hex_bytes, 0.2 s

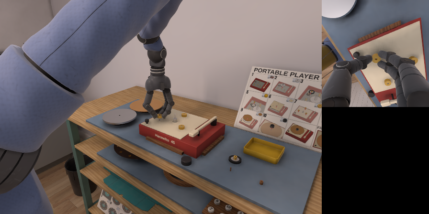R -22 404 895, 0 100 -1, 92 1 40, 14, tips 0 -20 176, 15 17 178, -15 17 178. Base. Camera 506, -1 39 92, 100 3 0

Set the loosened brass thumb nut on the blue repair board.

82B8527647EA808871FF28007EF80E800813805800812810800800800
